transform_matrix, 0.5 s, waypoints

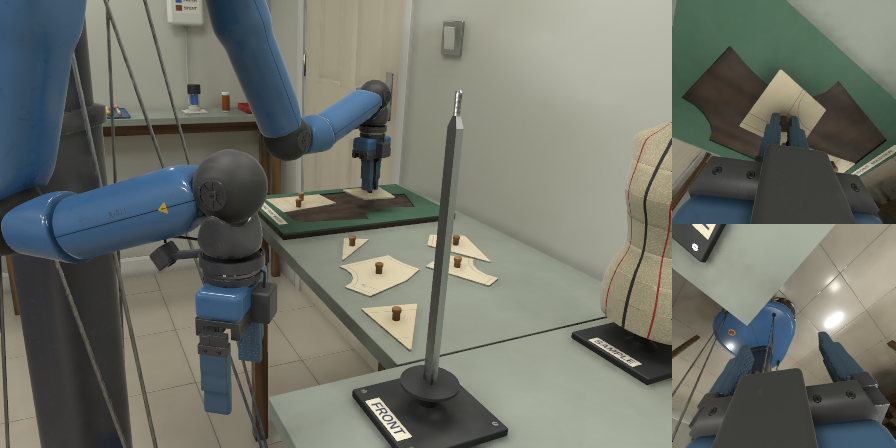R 260 -240 73, 0 0 -100, 0 -100 0, 94. L 294 639 74, 0 -1 -100, -52 -85 1, 14. Base. Camera 470 -786 456, -17 93 -32, 98 19 3
right matrix: 1.000 0.000 0.000 0.260 0.000 -1.000 0.000 -0.240 0.000 0.000 -1.000 0.073; gripper: 0.094
left matrix: 0.854 -0.520 0.002 0.294 -0.520 -0.854 -0.007 0.639 0.005 0.005 -1.000 0.074; gripper: 0.014
base: 0.000 0.000 0.000

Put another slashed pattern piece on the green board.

right matrix: 1.000 -0.001 0.000 0.260 -0.001 -1.000 0.000 -0.240 0.000 0.000 -1.000 0.073
left matrix: 0.834 -0.551 0.000 0.223 -0.551 -0.834 -0.001 0.703 0.000 0.000 -1.000 0.058; gripper: 0.000
base: 0.000 0.000 -0.001
